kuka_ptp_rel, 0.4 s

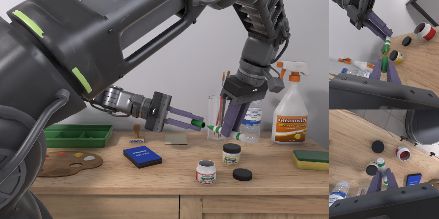R joints -2 50 9 63 -8 64 -72, 652 -68 114, 4 34 -94, -99 13 0, 17. L joints 54 71 59 96 19 18 -8, 669 49 103, 53 -82 -23, -34 4 -94, 16. Torso joints 525. Camera 27 -464 350, 68 69 -24, 71 -70 0

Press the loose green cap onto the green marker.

R: GRIP(1.4)
L: PTP_REL {A1 -1.71, A2 1.47, A3 0.58, A4 1.68, A5 0.18, A6 -4.00, A7 -0.49}
L: GRIP(0.0)
